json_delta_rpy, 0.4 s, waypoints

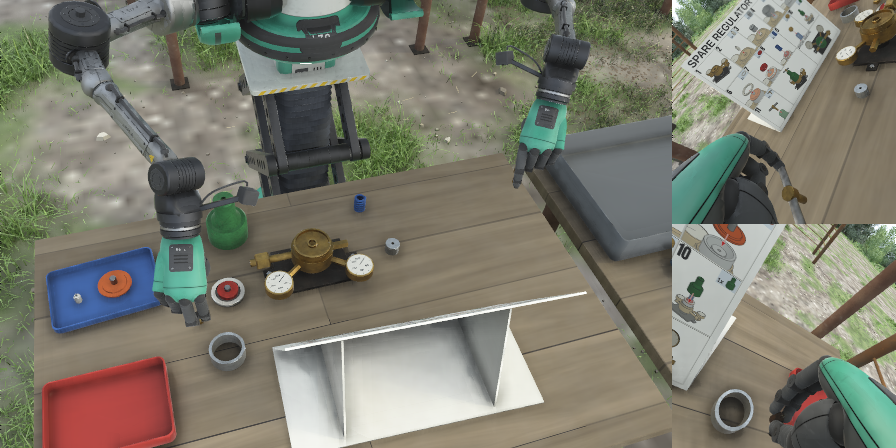R 645 -340 119, 0 1 -100, 98 -22 -1, 4, tips 15 37 124, 24 56 125, 7 55 125, -10 43 57, -22 42 52. L 504 288 142, -1 0 -100, -82 58 1, 43, tips 15 -8 125, 15 -85 125, 6 -45 63, -10 -43 56, -22 -42 51. Base. Camera 1217 -322 982, -61 21 -76, 29 96 4

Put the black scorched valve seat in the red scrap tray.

{"right": {"position": {"x": 49.9, "y": -89.5, "z": -24.7}, "rotation": {"roll": -0.1, "pitch": -0.2, "yaw": -5.9}, "grip": 0.00, "thumb": {"thumb_x": 0.9, "thumb_y": 8.0, "thumb_z": -2.6}, "index": {"index_x": -1.0, "index_y": -4.8, "index_z": -1.7}, "middle": {"middle_x": -0.2, "middle_y": -3.7, "middle_z": -1.8}, "ring": {"ring_x": -0.2, "ring_y": 0.2, "ring_z": -0.4}, "little": {"little_x": 0.4, "little_y": 0.2, "little_z": 0.0}}, "left": {"position": {"x": 0.1, "y": 0.1, "z": 0.2}, "grip": 0.29, "thumb": {"thumb_x": 0.7, "thumb_y": -13.1, "thumb_z": -0.3}, "index": {"index_x": 1.5, "index_y": 12.5, "index_z": 0.1}, "middle": {"middle_x": 0.0, "middle_y": 0.0, "middle_z": -0.1}, "ring": {"ring_x": -0.2, "ring_y": -0.3, "ring_z": -0.3}, "little": {"little_x": 0.7, "little_y": 0.7, "little_z": 0.2}}, "base": {"forward": 0.1, "left": 0.0, "turn_left": 0.0}}
